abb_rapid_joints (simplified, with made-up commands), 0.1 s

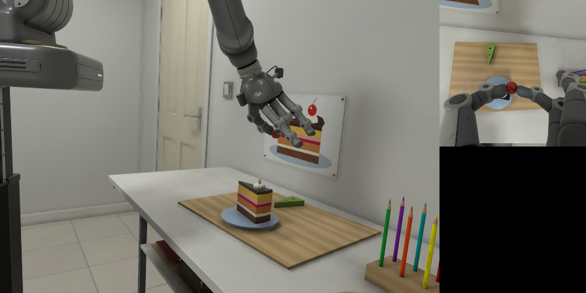R joints 7 34 18 123 8 -7 62, 630 123 279, 49 20 -85, 46 -89 5, 17, tips 0 -23 158, 30 95 176, 0 17 160, -30 108 170. Torso joints 942. Base. Camera 403 -747 365, 8 99 -15, 100 -8 6
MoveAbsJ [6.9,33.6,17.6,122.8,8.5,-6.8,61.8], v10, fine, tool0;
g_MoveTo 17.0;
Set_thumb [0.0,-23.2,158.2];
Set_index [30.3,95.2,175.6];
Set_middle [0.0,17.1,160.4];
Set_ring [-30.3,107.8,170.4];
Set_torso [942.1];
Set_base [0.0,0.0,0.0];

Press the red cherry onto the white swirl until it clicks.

MoveAbsJ [4.7,35.8,16.2,125.7,6.6,-12.6,67.2], v200, fine, tool0;
g_MoveTo 2.3;
Set_thumb [0.0,-13.6,153.3];
Set_index [30.3,95.3,175.5];
Set_middle [0.0,1.8,152.1];
Set_ring [-30.3,108.2,170.2];
Set_torso [940.7];
Set_base [-0.1,0.0,0.0];
